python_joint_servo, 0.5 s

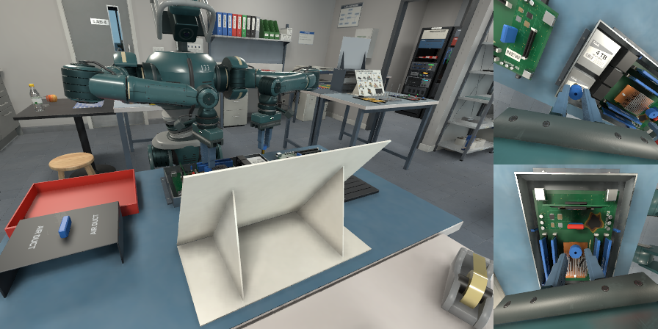R joints 95 19 -97 104 -86 84 161, 396 -17 80, 0 0 -100, -97 -23 0, 33. L joints 96 57 -94 125 -86 88 85, 367 206 101, 0 -1 -100, 31 -95 1, 24. Torso joints 401. Base. Camera 1068 -214 419, -80 40 -44, 43 90 5
right.servo_j([1.663, 0.334, -1.698, 1.819, -1.507, 1.457, 2.810])
right.gripper.move(0.033)
left.servo_j([1.677, 0.995, -1.645, 2.177, -1.510, 1.539, 1.490])
left.gripper.move(0.024)
torso.move(0.401)
base.move(0.000, 0.000, 0.000)

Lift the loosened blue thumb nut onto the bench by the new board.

right.servo_j([1.664, 0.336, -1.697, 1.820, -1.507, 1.457, 2.809])
left.servo_j([1.647, 1.145, -1.668, 2.211, -1.557, 1.527, 0.998])
left.gripper.move(0.018)
